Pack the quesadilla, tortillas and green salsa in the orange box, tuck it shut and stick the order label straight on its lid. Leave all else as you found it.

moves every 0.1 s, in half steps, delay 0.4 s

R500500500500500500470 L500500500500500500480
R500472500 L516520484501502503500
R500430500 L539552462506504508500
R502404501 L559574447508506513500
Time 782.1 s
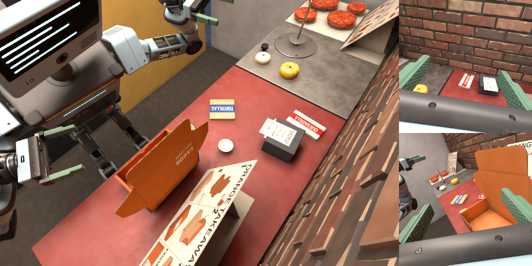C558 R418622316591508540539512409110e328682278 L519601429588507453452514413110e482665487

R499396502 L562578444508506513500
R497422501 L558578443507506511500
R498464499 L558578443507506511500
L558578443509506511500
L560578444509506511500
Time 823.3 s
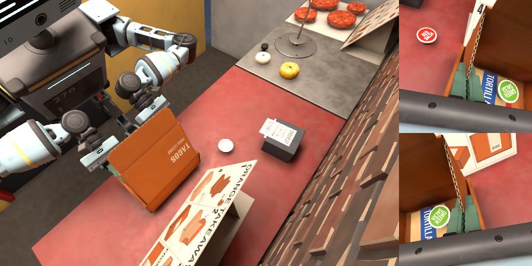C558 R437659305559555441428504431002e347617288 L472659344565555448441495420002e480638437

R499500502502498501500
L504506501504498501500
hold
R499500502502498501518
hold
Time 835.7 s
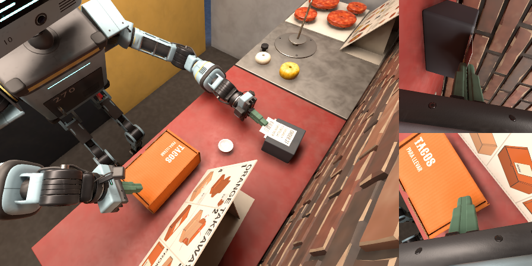C558 R450655298545585527550501413000e348611290 L554672360565511424509401494000e473670464

L481470507492524498500
L487478508494522498500
L487482508495520496500
L490482512495518496500e515426513
L482486509494520498500e507442511
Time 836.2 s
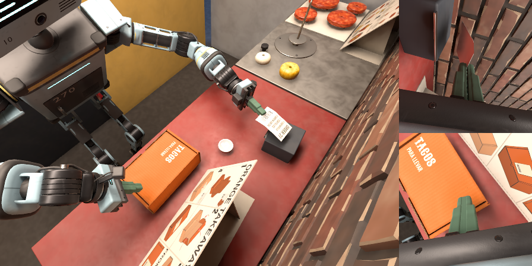C558 R450655298545585527550501413000e348611290 L549657362551505414506400498000e478655474

L463478503490528497500e506452506
L442472498485532493500e500472513
L416472488482528492500e497498516
L397472480479522493500e491522522
L393474474479516493500
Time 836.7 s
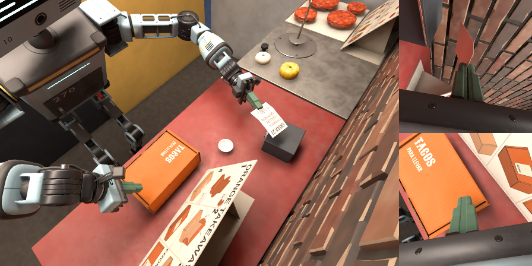C558 R450655298545585527550501413000e348611290 L543651364533498405503400504000e482637479

L395476473481510494500
L395480469481504494500
L397484467482500496500
L401488468484498497500
L409490471487496496500
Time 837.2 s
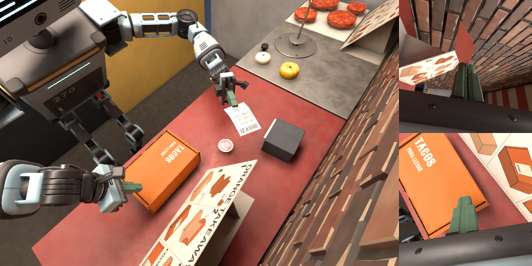C558 R450655298545585527550501413000e348611290 L517644359515479403499402522000e480643483

L419494472490496497500
L429496473494494498500
L433498474496494499500
L424506468499490502500
L415512458503486503500
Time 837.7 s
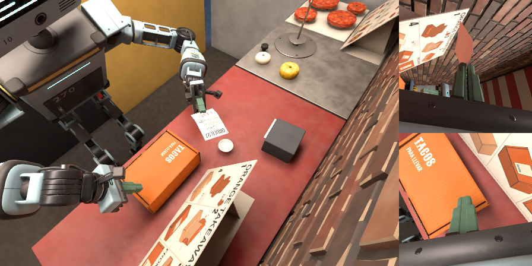C558 R450655298545585527550501413000e348611290 L493640352517465408497406534000e474663479

L410522453511482506500e512500430
L413530449518480508500
L420538449524478510500
L425544451526476510500
L435546454528476511500
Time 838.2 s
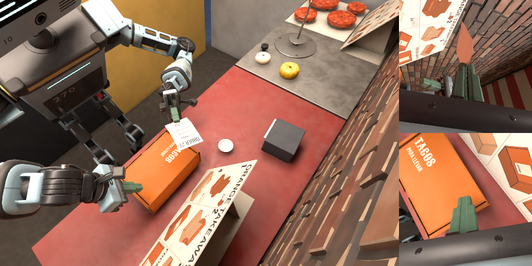C558 R450655298545585526550501413000e348611290 L471642343528467410496406533000e475666467

L442546457530478512500e469514398
L450544459531480514500
L457542463529482514500
L472530476520488509500
L488512492507494504500
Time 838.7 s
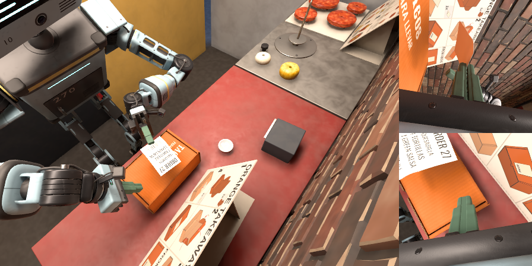C558 R450655298545585527550501413000e348611290 L452654330549494413501400508000e469671440

hold
L502500501
L503500499500500500500
hold
R509506511 L501508503
